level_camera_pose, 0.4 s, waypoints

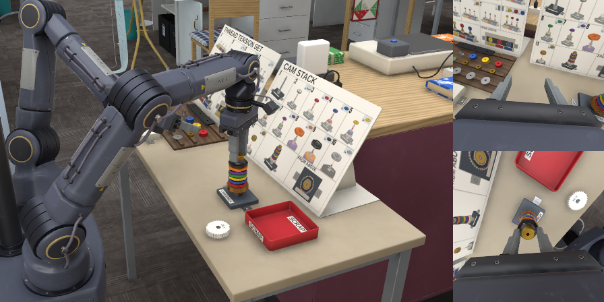R 37 592 1153, 0 100 0, -51 0 -86, 34. L -103 592 1326, 67 50 55, 63 0 -78, 66. Base. Camera 723, 1 45 89, 100 -1 0
R509648538500600500449500414034 L474648582567550555563500422066 B500500500

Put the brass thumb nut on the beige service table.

R509648538500600500400500493034 L474648581
